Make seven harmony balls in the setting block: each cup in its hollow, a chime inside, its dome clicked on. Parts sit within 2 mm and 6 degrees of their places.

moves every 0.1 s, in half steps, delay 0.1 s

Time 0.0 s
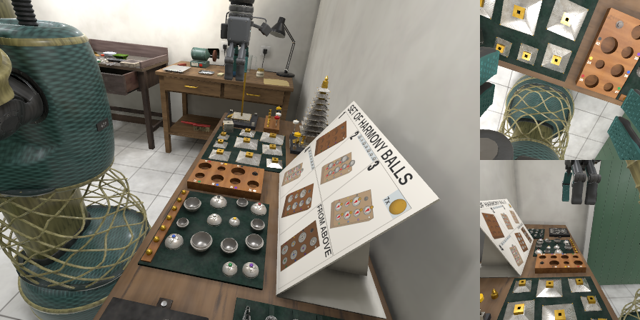C532 R500538429500600500490500400112e416449348

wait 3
Re504492500
R500502500e507484501
Re507482501
Re507482501
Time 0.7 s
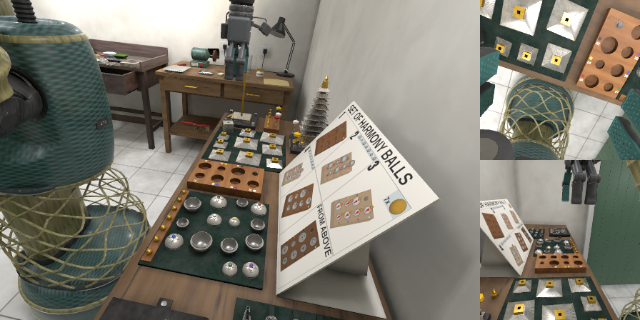C532 R500538429500600500490500400112e417447348

Re508478502
Re510472501
Re513470502
Re513470502
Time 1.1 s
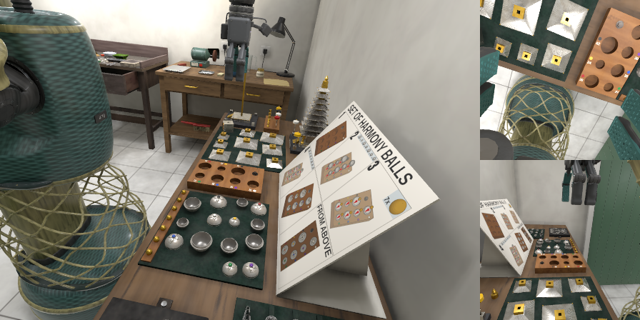C532 R500538429500600500490500400112e420441349

Re513470502
Re514468504
Re515468506
R501500502e515468506
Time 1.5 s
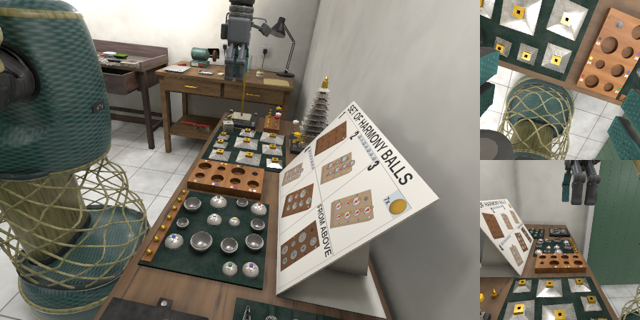C532 R500538429499600500490500400112e422436349

Re515468506
Re516468505
Re516468505
Re515468506
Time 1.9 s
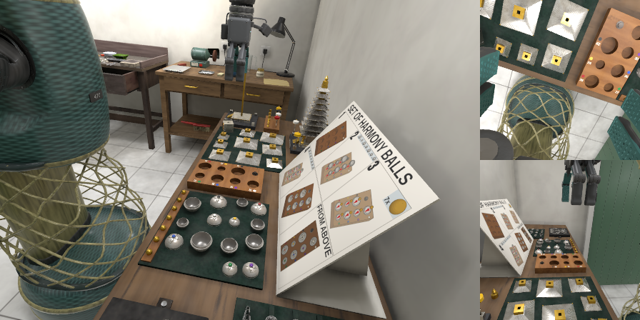C532 R500538429499600500490500400112e426427351

R500498500e515470506
Re515470506
Re516470505
Re515474506
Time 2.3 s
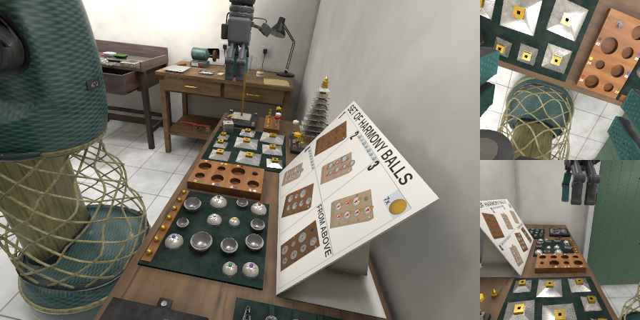C532 R500538429500600500490500400112e429422352

Re510478506
Re507484505
R500498500e506488503
Re505492502
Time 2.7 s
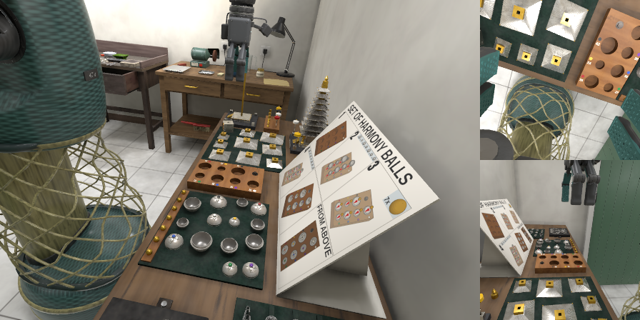C532 R500538429500600500490500400112e431417353

hold
hold
hold
hold
hold
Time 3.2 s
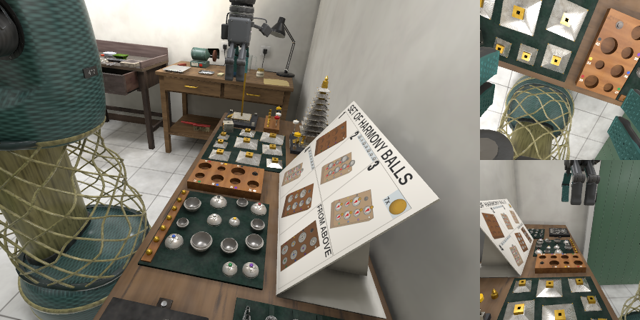C532 R500538429500600500490500400112e432416353

R500500491
R500504472498502501500e488492495
R499506450e481486495
R498508430497504499500e473482488
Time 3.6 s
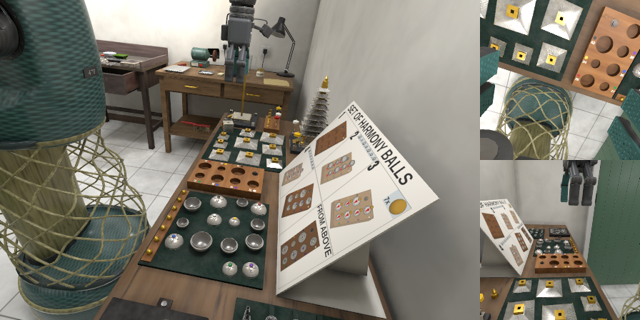C532 R500539424499600499489499401112e431415352

R496510408496506500500e463478484
R491512390496506500500e457476481
R484510378496506500500e449474478
R475508370497508502500e444472478
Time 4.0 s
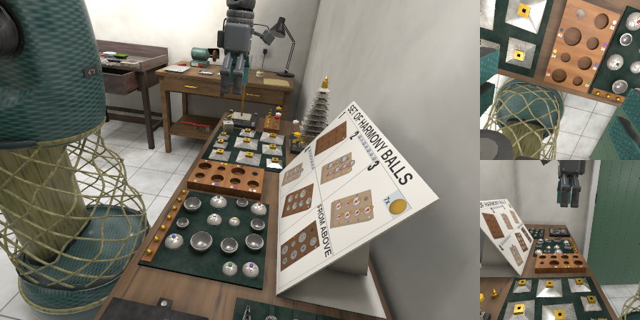C532 R498542399499600497485497401112e421410347

R470506365498510501500e440472479
R463506365497512499500e438472480
R456506369499512498500e436476481
R451504381500510500500e440478483
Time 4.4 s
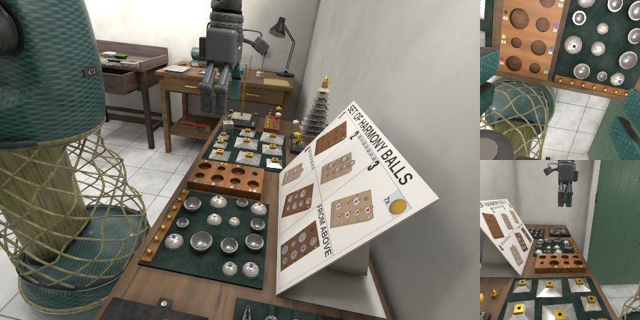C532 R490543370499600498477498403112e407404341

R448502391500510500500e444480486
R452502406500510500500e448482490
R457504423502508499500e457488492
R462504441500506500500e467490494
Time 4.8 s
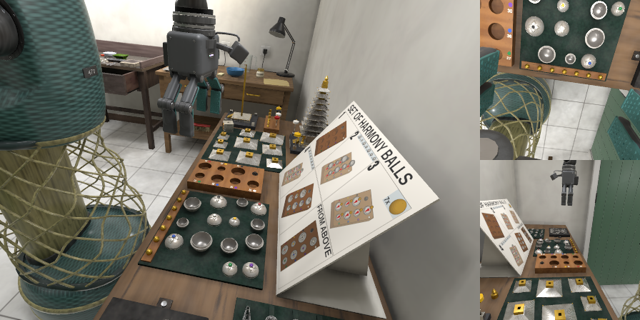C532 R481544351499600500471500404112e398402337

R472502458499506498500e476492498
R483500478e485494502
R493500492e496498505
R499500498e503498505
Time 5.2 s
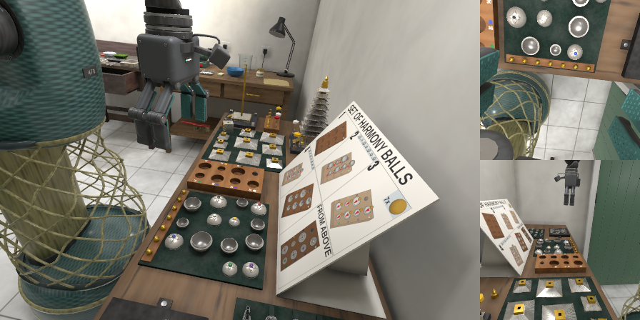C532 R475545343501600500468501405112e391401335

hold
hold
R508508502
R521520504500502500493
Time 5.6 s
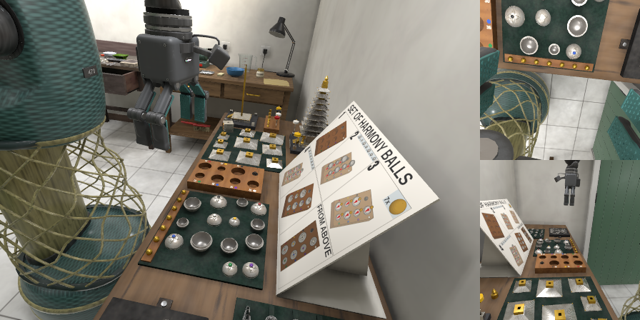C532 R476545343500600500468500405112e393401336

R535534505500512500500
R544540505500522500474
R550542507500530500500
R552544507500534500466
